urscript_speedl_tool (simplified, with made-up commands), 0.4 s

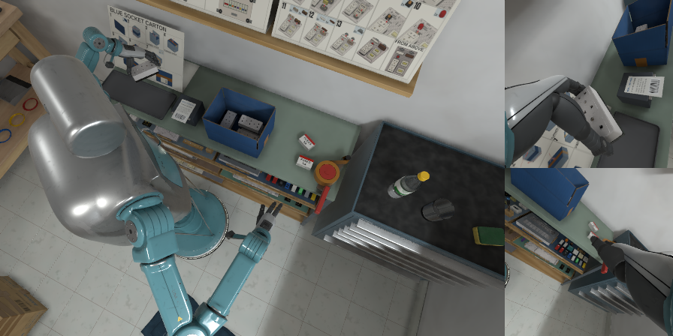R 31 1021 133, -5 100 -8, 54 9 84, 30, tips 56 104 74, 27 144 97, 4 153 102. L -478 970 806, 0 100 -5, -87 -3 -50, 96, tips 15 16 121, 22 -113 121, 4 -104 125. Base. Camera 2072, -1 94 34, 100 1 0

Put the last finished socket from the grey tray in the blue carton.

right: speedl(in_tool([0.000, 0.000, 0.000, 0.00, 0.00, 0.00]), a=5)
right: rq_move(176)
right: set_thumb([0.000, 0.000, 0.000])
right: set_index([0.000, 0.000, 0.000])
right: set_middle([0.000, 0.000, 0.000])
left: speedl(in_tool([0.190, -0.207, -0.055, -0.03, 0.03, 0.55]), a=5)
left: rq_move(5)
left: set_thumb([0.000, 0.000, 0.000])
left: set_index([0.000, 0.000, 0.000])
left: set_middle([0.000, 0.000, 0.000])
set_base([0.000, 0.000, 0.000])
